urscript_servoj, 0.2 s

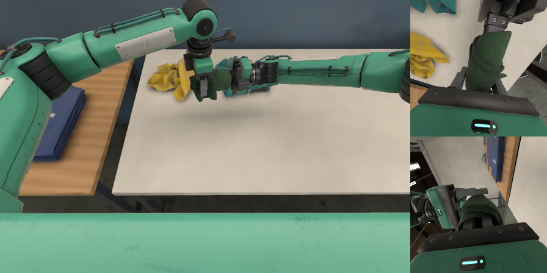R joints 86 32 -117 79 21 60 142, 611 -20 227, -22 98 0, 6 1 -100, 14. L joints 81 17 -81 88 81 -96 -7, 608 11 213, 0 -1 -100, -97 -24 0, 55. Torso joints 686. Base. Head 0 57. Camera 127 -1 663, 54 0 -84, 0 -100 0
servoj([1.4946, 0.5535, -2.0396, 1.3709, 0.3587, 1.0547, 2.4806]) # right
rq_move(222) # right
servoj([1.4083, 0.3033, -1.4058, 1.5328, 1.4101, -1.6716, -0.1251]) # left
rq_move(127) # left
set_torso([0.686])
set_base([0.000, 0.000, 0.0000])
set_head([-0.0017, 1.0001])

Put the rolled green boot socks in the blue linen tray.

rq_move(214) # right
servoj([1.4088, 0.3058, -1.4072, 1.5389, 1.4040, -1.6688, -0.1219]) # left
rq_move(143) # left
